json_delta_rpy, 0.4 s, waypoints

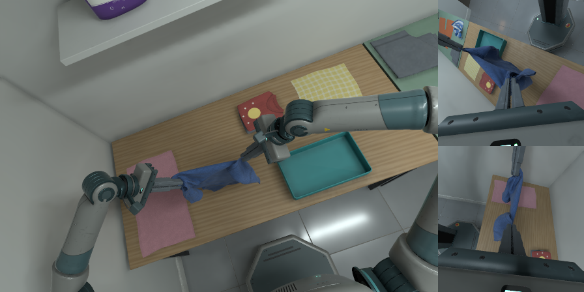R 529 11 455, 13 57 -81, 99 -5 13, 2. L 533 258 431, 5 -52 -85, -54 70 -46, 4. Base. Camera 261 29 1207, 41 6 -91, -30 -93 -20

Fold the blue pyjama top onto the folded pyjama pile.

{"right": {"position": {"x": -20.5, "y": 3.9, "z": 1.8}, "rotation": {"roll": -0.1, "pitch": 2.6, "yaw": 0.8}, "grip": 0.00}, "left": {"position": {"x": -19.5, "y": 12.6, "z": -6.8}, "rotation": {"roll": 4.9, "pitch": -6.3, "yaw": -16.9}, "grip": 0.00}}
